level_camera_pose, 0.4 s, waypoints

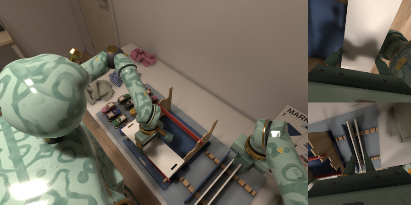R 288 587 214, 0 100 0, 65 0 -76, 26. L -29 657 329, 0 100 -3, -72 -2 -70, 93. Base. Camera 799, -2 76 65, 100 2 0
R572647303500600500565500424026 L493664332500600497428498430093 B500500500

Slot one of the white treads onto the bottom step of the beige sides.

L492676333500600500425500434083
